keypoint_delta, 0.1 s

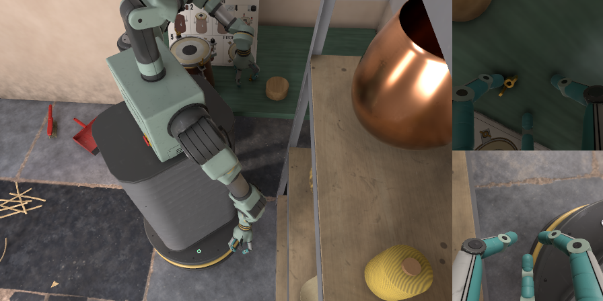R -1 1506 393, -15 91 -39, -74 15 65, 36, tips 0 -26 146, 22 13 147, -22 13 147. L 34 1060 1059, 0 100 1, -45 0 -90, 78, tips 0 47 147, 41 -24 147, -40 -23 147. Base. Camera 1839, -4 85 53, 100 4 0

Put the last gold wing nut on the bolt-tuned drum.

R500500500503499497497500503t500500501i501500500m500500500 L504494499499501497503501505t500500500i500501500m500500500 B500500500
